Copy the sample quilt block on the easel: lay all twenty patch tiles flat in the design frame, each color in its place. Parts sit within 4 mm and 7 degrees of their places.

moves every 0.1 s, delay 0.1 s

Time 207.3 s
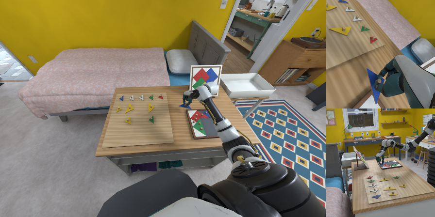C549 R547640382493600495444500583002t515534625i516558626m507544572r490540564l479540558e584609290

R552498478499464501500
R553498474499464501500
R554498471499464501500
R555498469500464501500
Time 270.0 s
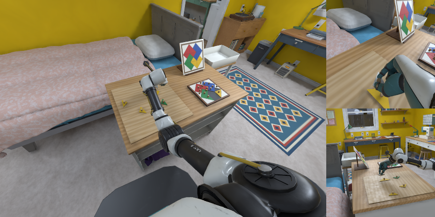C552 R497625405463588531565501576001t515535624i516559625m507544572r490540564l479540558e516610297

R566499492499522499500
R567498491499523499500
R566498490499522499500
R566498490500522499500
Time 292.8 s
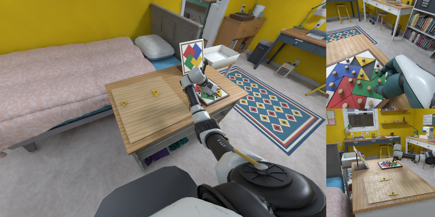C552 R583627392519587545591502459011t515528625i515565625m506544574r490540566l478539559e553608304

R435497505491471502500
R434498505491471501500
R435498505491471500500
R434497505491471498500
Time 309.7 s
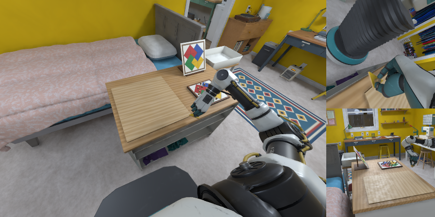C552 R554625342478597514447500415001t514535624i516560625m507543571r490540564l478540558e606584286

B489474518
B488472520
B487470522
B486468524
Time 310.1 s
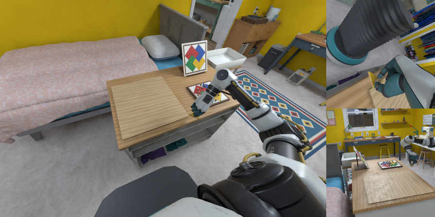C552 R554625342478597514447500415001t514535624i516560625m507543571r490540564l478540558e606584286

B486467525
B485465526
B484463527
B483461528
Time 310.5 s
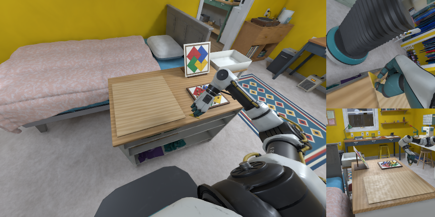C552 R554625342478597514447500415001t514535624i516560625m507543571r490540564l478540558e606584286

B482460530
B482459530
B482457532
B482455532
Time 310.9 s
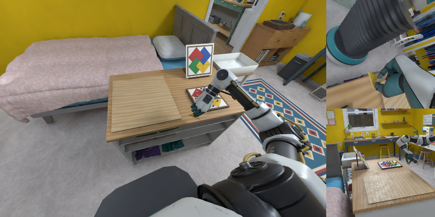C552 R554625342478597514447500415001t514535624i516560625m507543571r490540564l478540558e606584286

B481455533
B480454533
B480453535
B480452535
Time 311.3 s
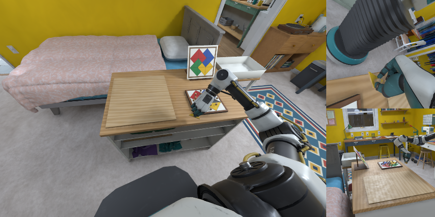C552 R554625342478597514447500415001t514535624i516560625m507543571r490540564l478540558e606584286

Rt501502500 B480453534
B480452535
B480452535
B480452535
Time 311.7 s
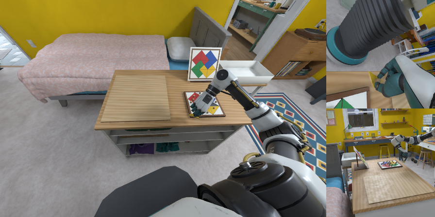C552 R554625342478597514447500415001t515535624i516560625m507543571r490540564l478540558e606584286

B479452535
B480453535
B480453535
B480453534
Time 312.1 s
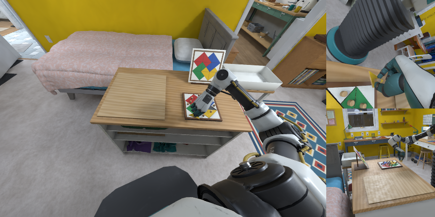C552 R554625342478597514447500415001t515535624i516560625m507543571r490540564l478540558e606584286

B481454533
B481455533
B481457532
B482457531
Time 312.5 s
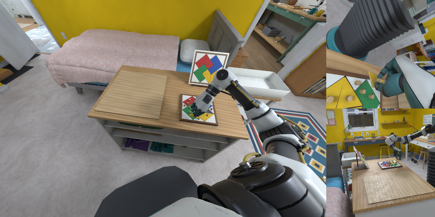C552 R554625342478597514447500415001t515535624i516560625m507543571r490540564l478540558e605584286

B482458530
B483460529
B483462529
B484463527
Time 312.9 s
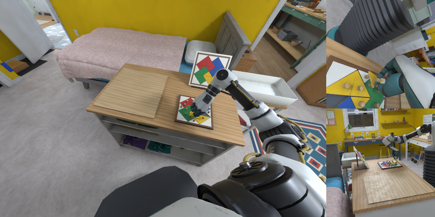C552 R554625342478597514447500415001t515535624i516560625m507543571r490540564l478540558e606584286

B485465526
B486467524
B487468523
B487470522
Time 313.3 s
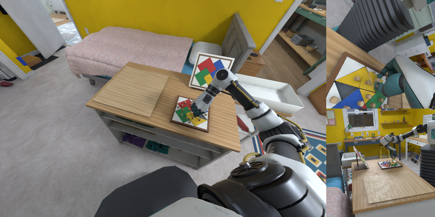C552 R554625342478597514447500415001t515535624i516560625m507543571r490540564l478540558e606584286

B488473520
B489475518
B490477517
B491480516
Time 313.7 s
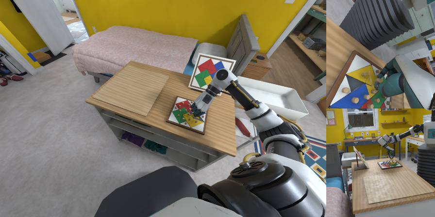C552 R554625342478597514447500415001t515535624i516560625m507543571r490540564l478540558e606584286

B492482513
B493484511
B494487510
B495489508
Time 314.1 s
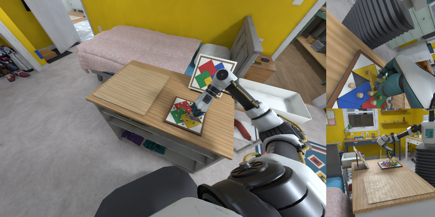C552 R554625342478597514447500415001t515535624i516560625m507543571r490540564l478540558e606584286

B496492506
B498495504
B499497502
hold
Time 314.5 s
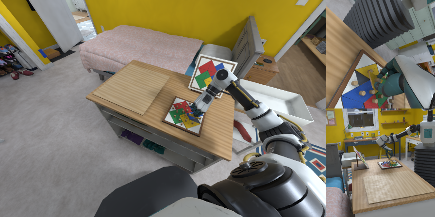C552 R554625342478597514447500415001t515535624i516560625m507543571r490540564l478540558e605584286

hold
hold
R505502497496500502500
R510506495493500503500
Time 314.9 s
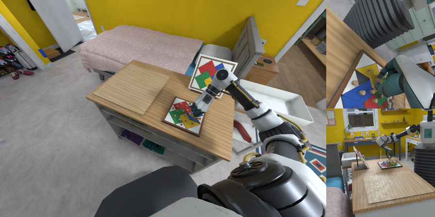C552 R554625342478597514447500415001t515535624i516560625m507543571r490540564l478540558e606584286

R513508495491500504500
R511508495492500504500
R506511496
R502514497
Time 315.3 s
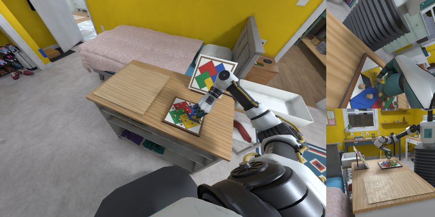C552 R558629340473596504447488416001t515535624i516560625m507543571r490540564l478540558e605586286

R499512498
R499507499
R500504499
R500503499
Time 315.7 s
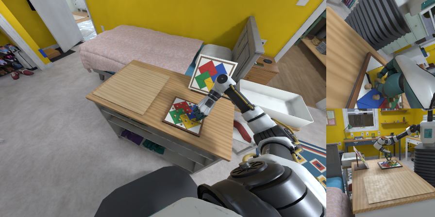C552 R559634340472596502447487416001t515535624i516560625m507543571r490540564l478540558e603589286

R500501501
R501499502
R501498502
hold
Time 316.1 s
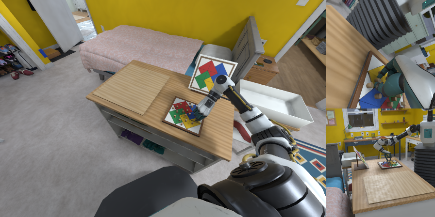C552 R559635340472596502447487416001t515535624i516560625m507543571r490540564l478540558e602590286

R500499499502500499500
R499499498505500498500
R499499497506500497500
R499499496506500497500
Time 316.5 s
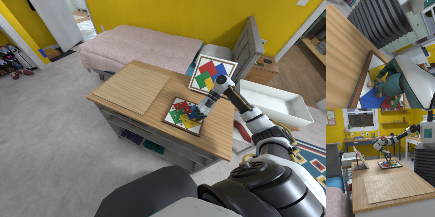C552 R559635341473596505447490416001t515535624i516560625m507543571r490540564l478540558e603590285

R499500497506500497500
R498500497506500497500
R498500497504500498500
hold
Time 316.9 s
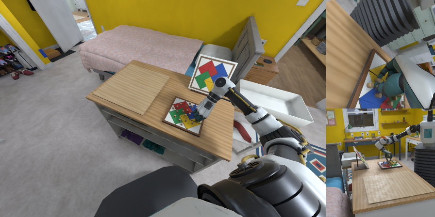C552 R559636340478597513447499415001t515535624i516560625m507543571r490540564l478540558e607586283

R499499498
hold
hold
hold
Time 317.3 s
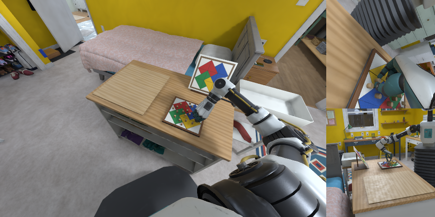C552 R559636340478597514447501415002t515535624i516560625m507543571r490540564l478540558e608585283

Rt500501500i500499500
Rt500501500i500499500
Rt500498500i500502500
Rt500497500i500503500
hold
Rt500497500m500500501r500500501
Rm500500502l500500501
Rr500500502
R499493499m500500502
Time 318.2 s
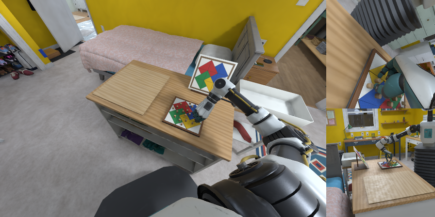C552 R559636340478597514447501415007t515531624i516563625m507543573r490540564l478540558e608585283

R499484499t500499500l501500501
R497477501500501500500t500497500i499503500
R492476504500504500500
R483476510500510499500t500489500i499512500l500499501
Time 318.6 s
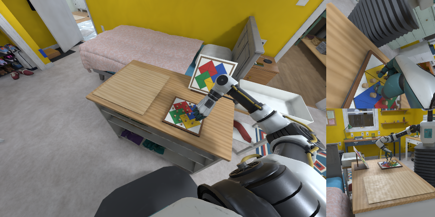C552 R558630340478597515446501416009t515529624i515564625m507543574r490540566l479540559e609581283

R474477518499516499500t501484500i500516500
R468478528499522499500
R466478537499527499500t500492500i500507500
R473477538500527499500
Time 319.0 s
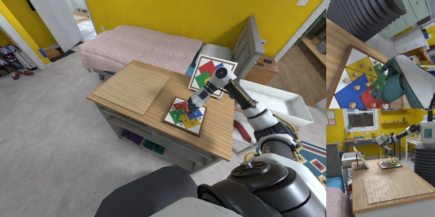C552 R548622349484597518428501431032t515515624i515580625m507543574r490540566l479539560e603586288

R483476533501524500500
R492477522502518501500
R495477510503512501500
R496482502503507501500
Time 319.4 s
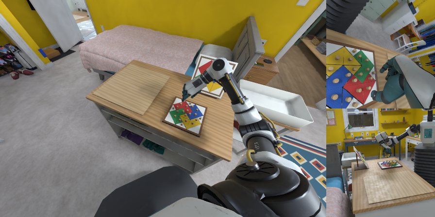C552 R542613361489597522410500455034t515513625i515580625m507543574r490540566l479539560e594592295

R497489499
hold
R499498499500500500500
hold
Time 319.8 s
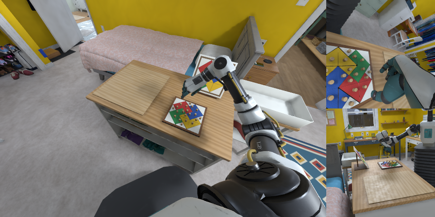C552 R541610362490596525409501459034t515513625i515580625m507543574r490540566l479539560e596590295

hold
hold
hold
hold
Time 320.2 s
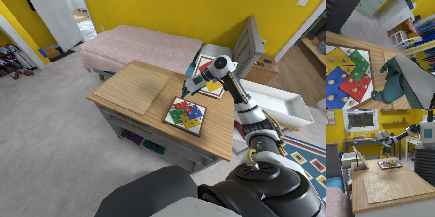C552 R541610362490596524409501459034t515513625i515580625m507543574r490540566l479539560e596590295

hold
hold
hold
hold
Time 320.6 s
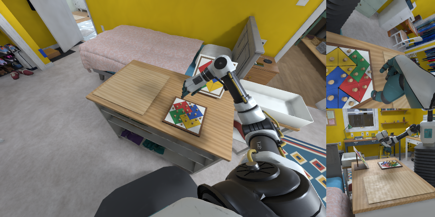C552 R541610362490596524409501459034t515513625i515580625m507543574r490540566l479539560e596590295

done
